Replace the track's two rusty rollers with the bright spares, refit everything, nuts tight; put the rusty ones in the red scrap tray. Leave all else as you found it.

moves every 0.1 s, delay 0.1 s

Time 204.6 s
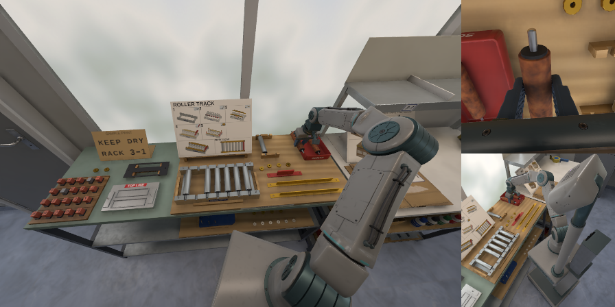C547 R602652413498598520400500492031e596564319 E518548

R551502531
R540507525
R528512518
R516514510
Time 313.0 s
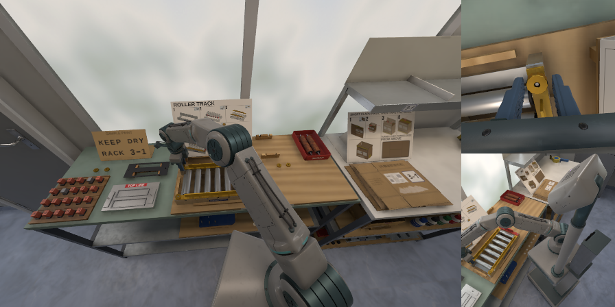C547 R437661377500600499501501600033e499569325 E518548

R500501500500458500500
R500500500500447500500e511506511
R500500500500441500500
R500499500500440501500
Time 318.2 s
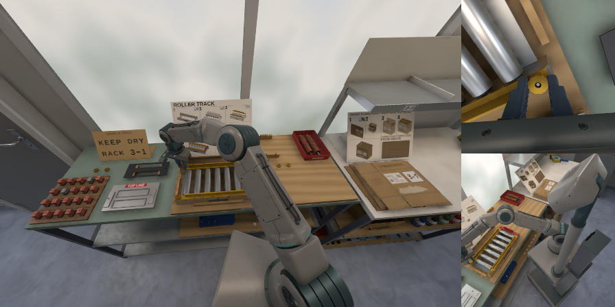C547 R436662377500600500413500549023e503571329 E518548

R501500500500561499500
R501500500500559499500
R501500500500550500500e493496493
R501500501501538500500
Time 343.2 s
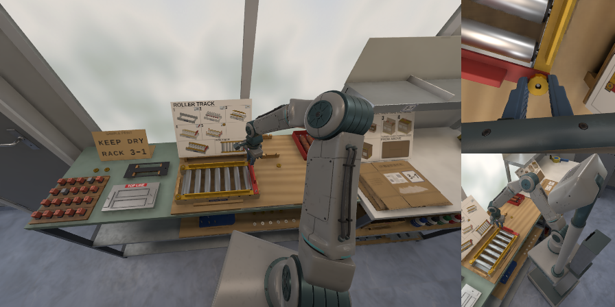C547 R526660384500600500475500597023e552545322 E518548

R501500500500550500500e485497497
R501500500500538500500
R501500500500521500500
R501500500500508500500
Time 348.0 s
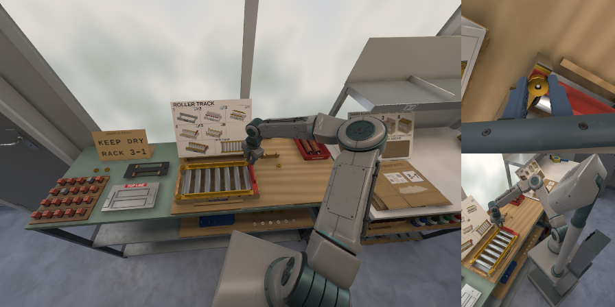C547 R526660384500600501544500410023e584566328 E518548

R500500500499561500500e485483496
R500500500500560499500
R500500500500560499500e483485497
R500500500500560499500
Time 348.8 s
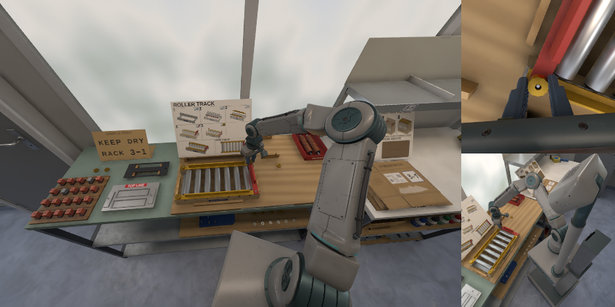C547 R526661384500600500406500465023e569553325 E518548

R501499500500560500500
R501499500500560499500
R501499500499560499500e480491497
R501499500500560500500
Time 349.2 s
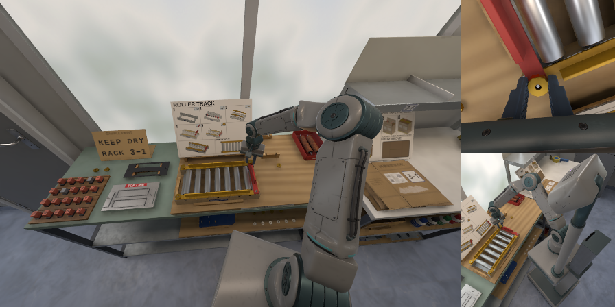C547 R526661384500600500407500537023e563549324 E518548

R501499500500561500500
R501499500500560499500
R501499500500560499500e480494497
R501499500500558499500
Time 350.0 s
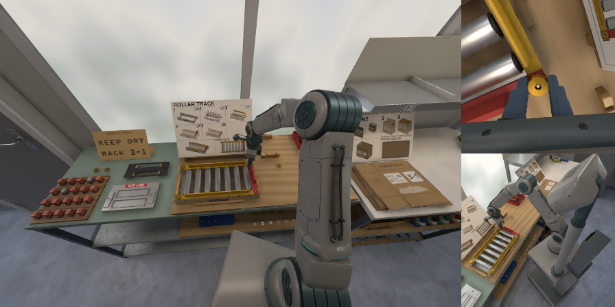C547 R526661384500600500537500593023e547544321 E518548

hold
hold
R502499500500498500510
R502499500500495500508
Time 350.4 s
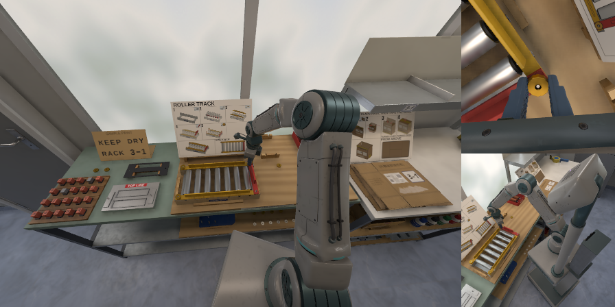C547 R526661384500600500540500592032e547544321 E518548

R501499500500484500500
R499500500500472500500
R499501500500457500500e516505503
R500501499500447500500
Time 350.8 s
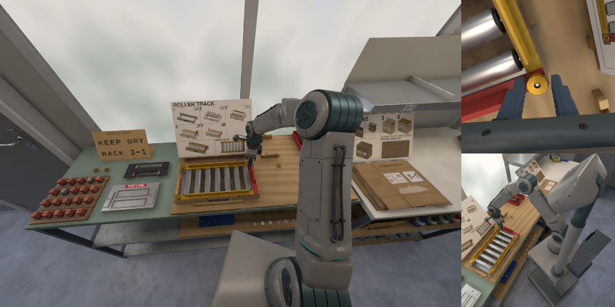C547 R526661384500600500505500600031e551545321 E518548

R500500500500441500500
R500499500500440500500e522507504
R500500500500440500500
R501501500500440500500
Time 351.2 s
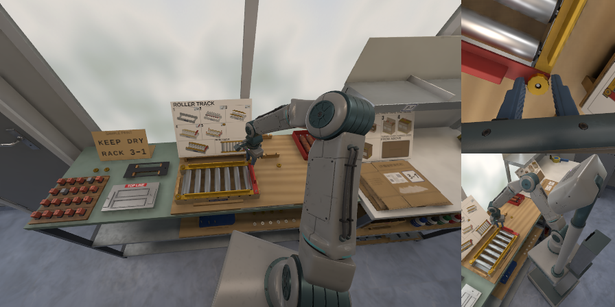C547 R526660384500600500438500579031e557547322 E518548

R500500499499440500500
R499500499499440500500e523512505
R500500500500440501500
R500500500500440501500
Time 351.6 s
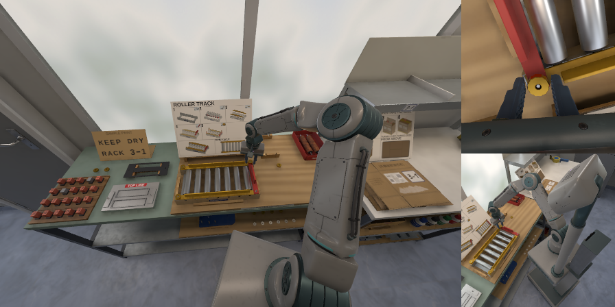C547 R526660384500600500400500496031e568552324 E518548

R500500500500440500500
R499500500500440500500e520515505
R500501500500440500500
R501500500500440500500
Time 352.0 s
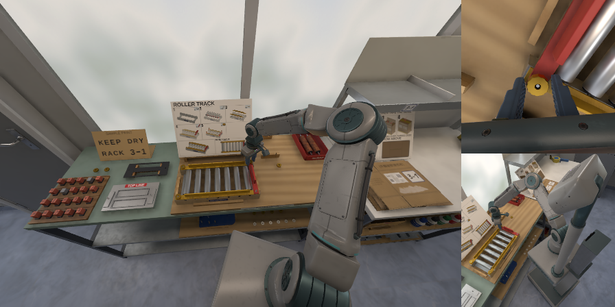C547 R526660384500600500428500431031e573556326 E518548

R500500500500440500500e518516504
R499500500500440501500
R500500500500440501500
R500500500500439500500e515517504
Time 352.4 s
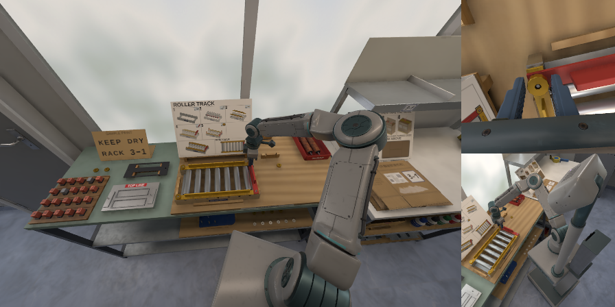C547 R526661384500600500513500401031e582564328 E518548

R500500499500439500500
R500501500500440500500
R500500500500440501500e513518503
R499500500500440500500
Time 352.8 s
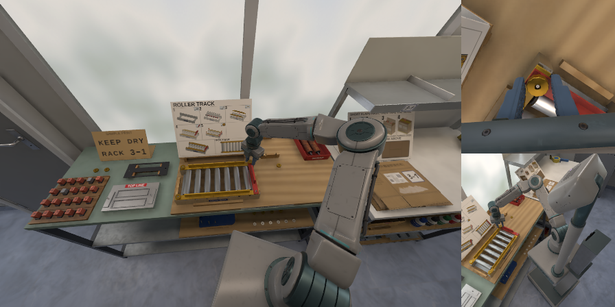C547 R526661384500600500576500435031e586569329 E518548

R500500500500440500500e512519503
R500500500501442500500
R500500500500450501500
R500500500500462501488
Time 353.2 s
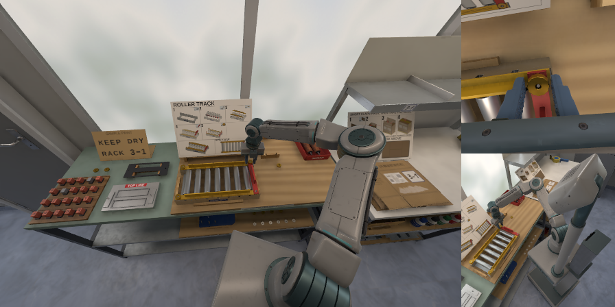C547 R526660384500600500598500518031e591577330 E518548

R500500500500480500500
R500500499500496500500
R500500499500514500500e500499500
R500500499500528500500
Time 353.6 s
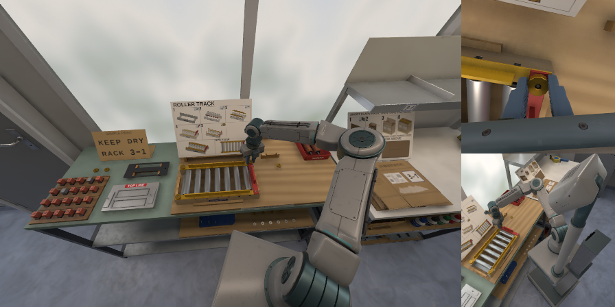C547 R526661384500600500594500533023e592578330 E518548

R500500499500542500500
R500500499500553500500e491486498
R500500499500559500500
R500500499500561500500e489484497
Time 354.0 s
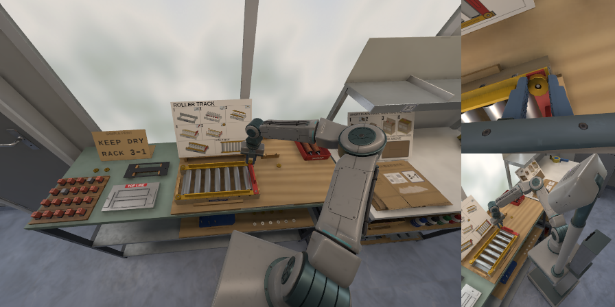C547 R526661384500600500593500463023e589573329 E518548

R500500499499561499500
R500500500499561499500e487484498
R500500500499560499500
R500500500500560500500
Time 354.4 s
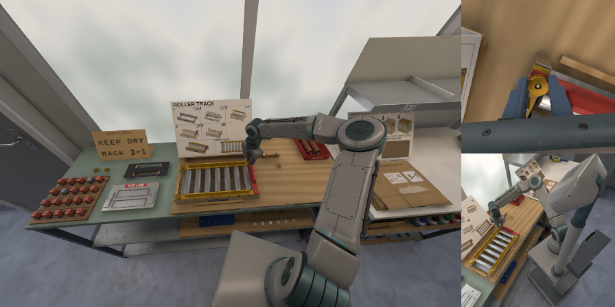C547 R526661384500600500544500410023e585568329 E518548

R500500500500560500500e485483496
R500500500500561499500
R500500500500561499500
R500500500499560499500e483485496
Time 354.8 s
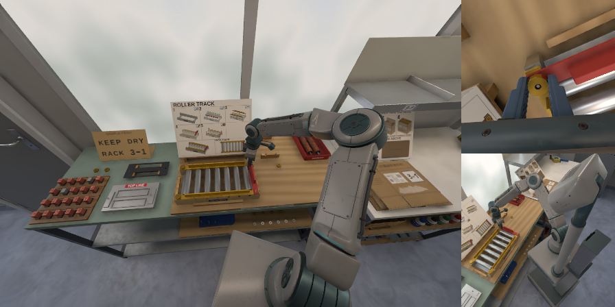C547 R526661384500600500453500412023e577559327 E518548

R500500500500560500500
R501500500500560500500
R501500500500560500500e481487496
R501500500500560499500
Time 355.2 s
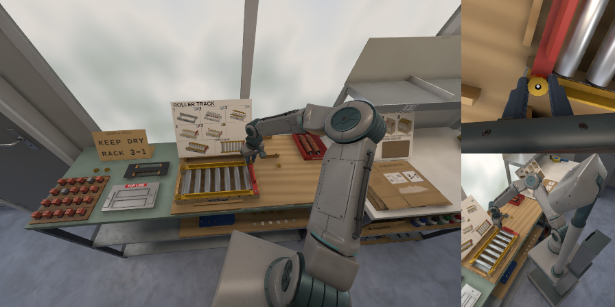C547 R526661384500600500403500475023e570553325 E518548

R501500500500561499500
R501500500500561499500e480490497
R501500500500560500500
R501500500500560500500
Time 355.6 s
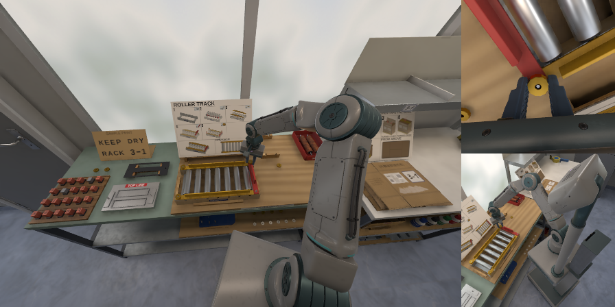C547 R526661384500600500417500555023e562549324 E518548

R501500500500560500500
R501500500500560499500
R501500500499560499500e480494497
R501500500499559499500
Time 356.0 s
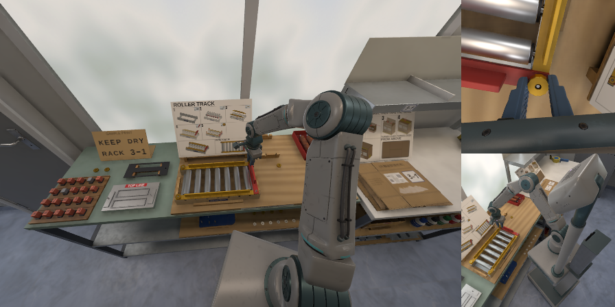C547 R526661384500600500485500599023e553546322 E518548

R501500500500550500500
R501500500500538500500
R501500500500521499500
R501500500500508499500
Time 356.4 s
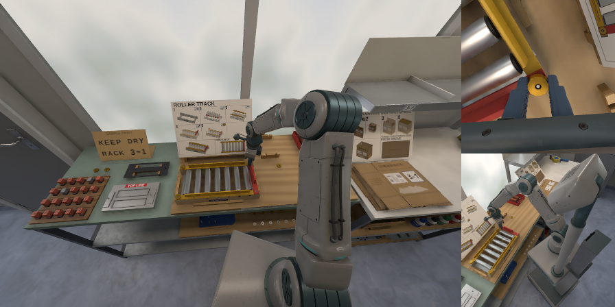C547 R526661384500600500539500592023e548545321 E518548

hold
hold
R501500500500498500510
R501500500500495500508
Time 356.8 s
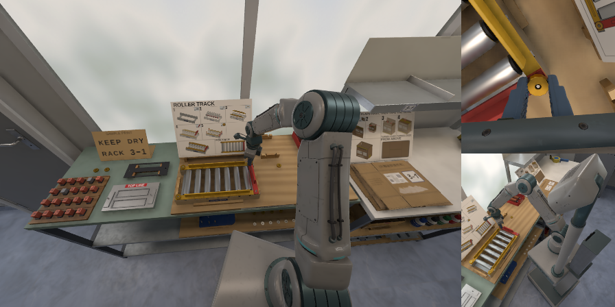C547 R526661384500600500540500592023e547545321 E518548

R501500500500486500500
R500500500500476500500
R500500500500462500500e516504502
R500500500500451500500
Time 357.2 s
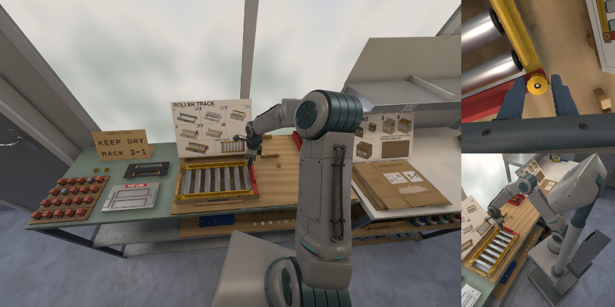C547 R526661384500600500518500598031e549545321 E518548

R500500500500445500500
R499499500500444500500
R500500500500444500500e522507504
R500500500500444501500
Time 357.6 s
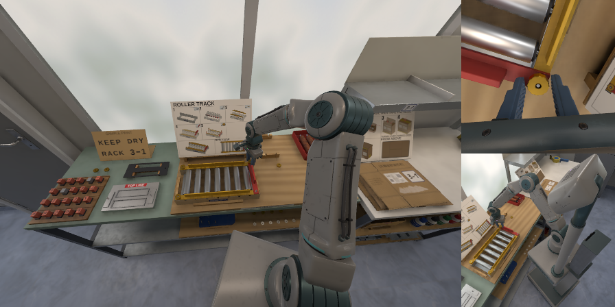C547 R526661384500600500437500578031e558548323 E518548

R501500500500444501500
R500500499500444500500
R499500499500444500500e520511504
R500500499499444500500
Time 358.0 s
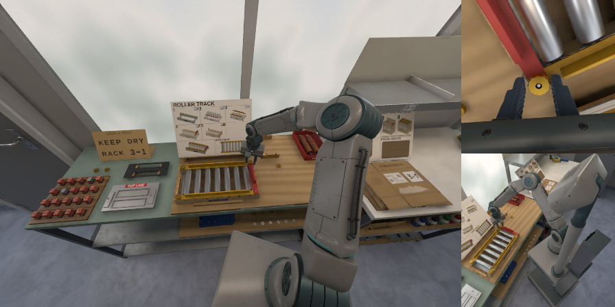C547 R526661384500600500402500521031e564550324 E518548

R501500501500444500500
R500500500500444500500
R499500499500443500500e519515505
R500500500500444500500
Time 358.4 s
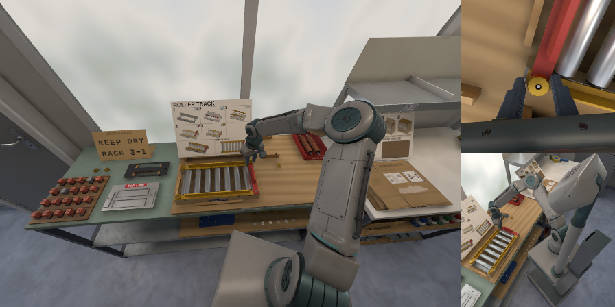C547 R526661384500600500422500438031e574556326 E518548

R501501500500444501500
R500500500500444500500
R499500500500444500500e516517504
R500500500500444500500
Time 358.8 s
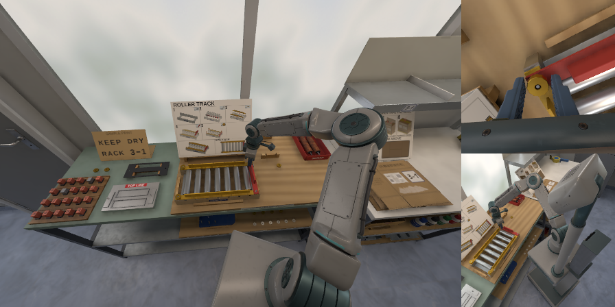C547 R526661384500600500488500401031e581562327 E518548

R500501500500444501500
R500500500500443500500e514516504
R500500500500443500500
R500500500500446500500
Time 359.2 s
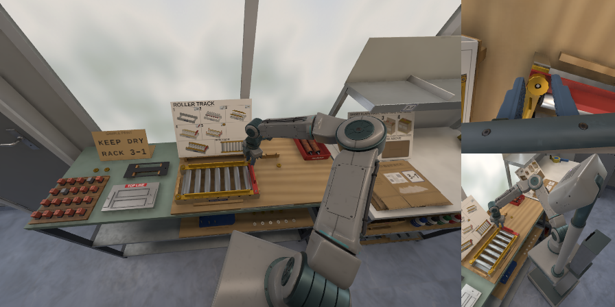C547 R526661384500600500554500416031e585568329 E518548

R500500500500455500500
R499500500500467500469e507510501
R500500500500483500500
R500501500500497501500
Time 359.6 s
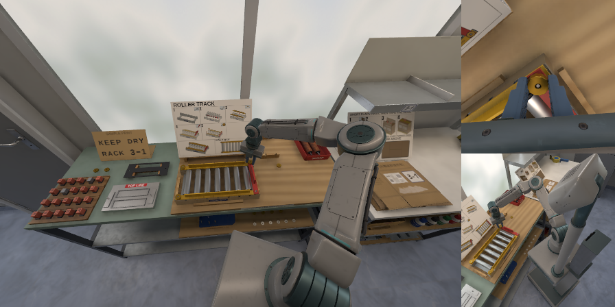C547 R526661384501600500591499459023e589573330 E518548

R500501500500512500500
R500501500500525500500
R500501500500539500500e494490498
R500501500500550500500
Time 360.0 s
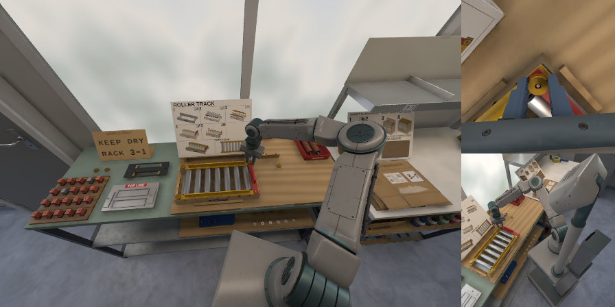C547 R526661384500600500575500433023e587570329 E518548

R500501500500556500500
R500501500500557500500e487484497
R501501500500557499500
R501501500500557499500e486486497
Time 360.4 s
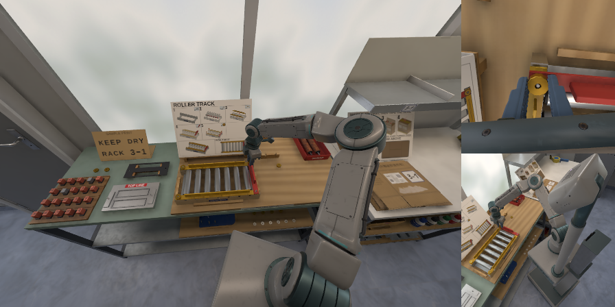C547 R526661384500600500516500401023e584566328 E518548

R501501500500558499500
R501501500499558500500
R501501500499557500500
R501501499499557499500e483487497
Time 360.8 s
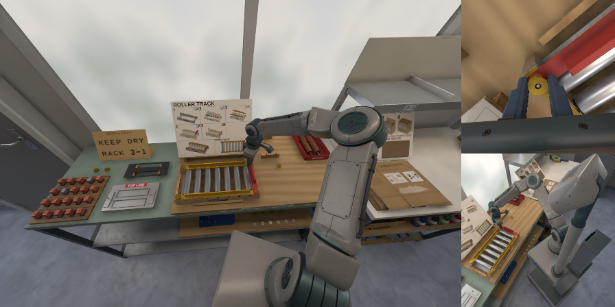C547 R526661384499600500433500426023e576558326 E518548

R501501499500557499500
R501500499499557499500
R501501499500557499500e481488497
R501500500500557500500
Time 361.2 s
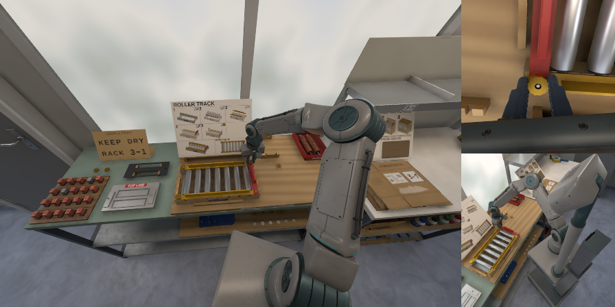C547 R526661384500600500400500496023e568553325 E518548

R501500500500551500500
R501500500499544500500
R501500500499537500500
R501500500500532499500
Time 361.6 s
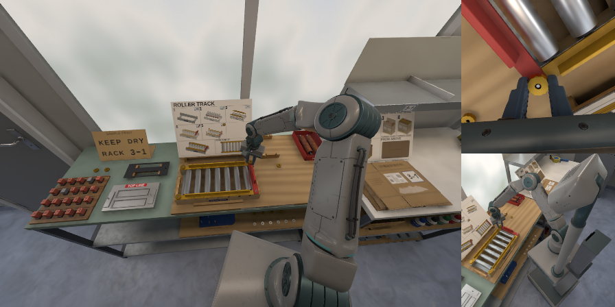C547 R526661384499600500417500556023e562549324 E518548

R501500500500527499500e491497498
R501500500500523499500
R501500500500518500500
R501500500500513500500
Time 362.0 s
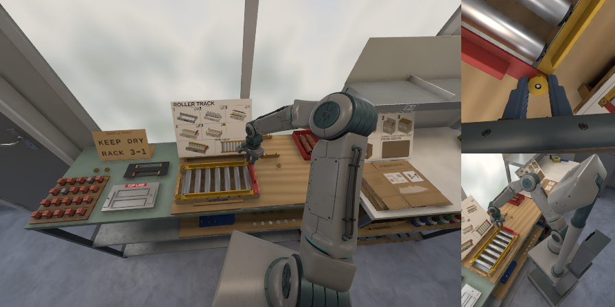C547 R526661384500600500437500577023e559548323 E518548

hold
hold
hold
R501500500500502500510
R501500500500501500509
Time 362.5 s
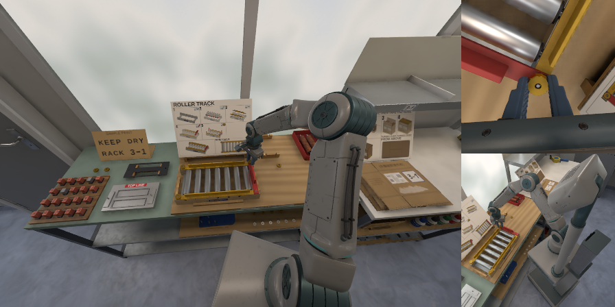C547 R526661384500600500443500582023e558548323 E518548

hold
R499500500
R499495500
R499486500
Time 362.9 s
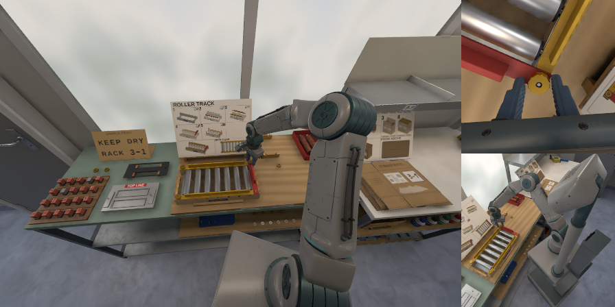C547 R526661384500600500443500582032e558547323 E518548

R504477500500498500500
R511471501500494500500
R524475503500483500504
R538484506500469500500e531499491
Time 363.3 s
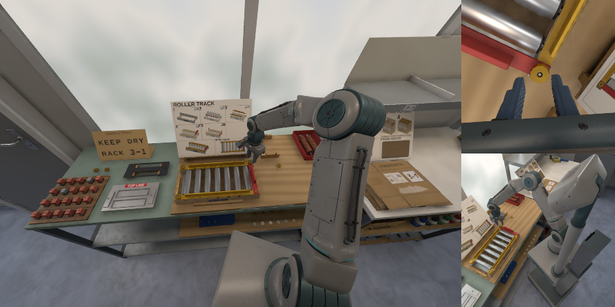C547 R529651384500600500439500579032e561543318 E518548

R550494507500457500500e540507495
R554499508500450500500e543511496
R553500507500446500500e542514495
R552501507500445500500e542517495
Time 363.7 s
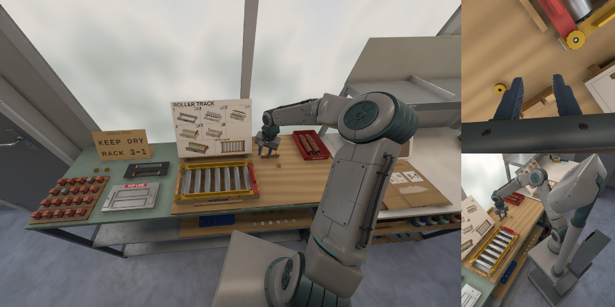C547 R548649387500600500405500530036e578547316 E518548

R549508507500445500500e541521497
R543520506500445500500
R531531504500444500500
R516536502500444500500
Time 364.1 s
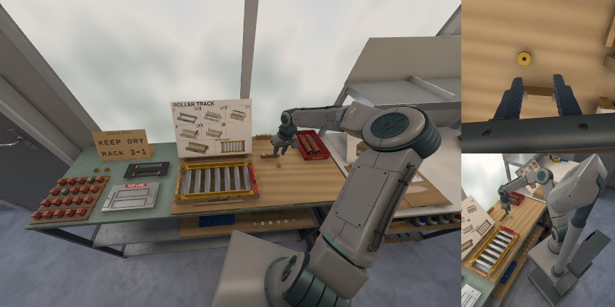C547 R567654390500600500410500456036e593557316 E518548

R505533501500449500500e520529508
R500527500500457500500e515525507
R500521500501469500500e511518505
R500517499501482500500e506512504
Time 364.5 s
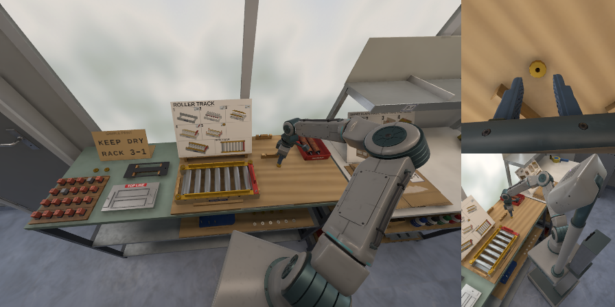C547 R570665390500600499451499413036e599565318 E518548

R499511500
R499506500500498500500
hold
hold
